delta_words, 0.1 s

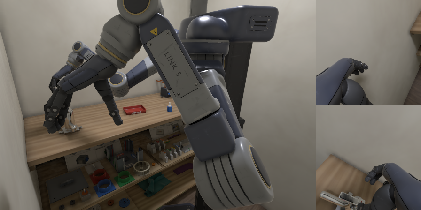R -477 244 874, 1 100 0, -86 0 -50, 50, tips 15 15 124, 24 79 125, 6 80 125, -10 40 66, -22 39 59. L -140 154 332, 0 100 0, 99 0 12, 96, tips 15 12 123, 21 -106 124, 4 -106 125, -13 -107 122, -28 -104 102. Base. Camera 480, 0 33 94, 100 -1 0

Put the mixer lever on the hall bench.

R left 11 down 41 away 28 ccw 5 open 2t500498500i500501500m500499500r500500499l501500500 L away 1 B500500500
